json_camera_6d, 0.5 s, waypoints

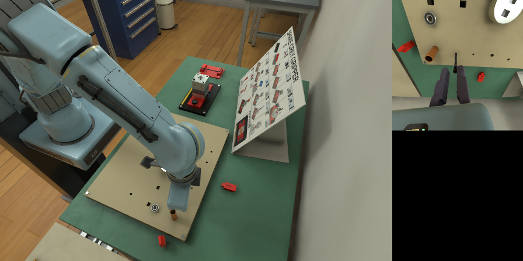R -32 154 558, 1 64 77, 12 -76 63, 16. Base. Camera 602, -2 -64 -77
{"arm": {"position": [-0.032, 0.154, 0.558], "rotation": [-0.993, -0.086, 0.084, 0.120, -0.765, 0.633], "gripper": 0.016}, "base": [0.000, 0.000, 0.000]}

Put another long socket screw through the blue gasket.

{"arm": {"position": [-0.032, 0.153, 0.557], "rotation": [-0.993, -0.086, 0.084, 0.120, -0.765, 0.633], "gripper": 0.000}, "base": [0.000, 0.000, 0.000]}
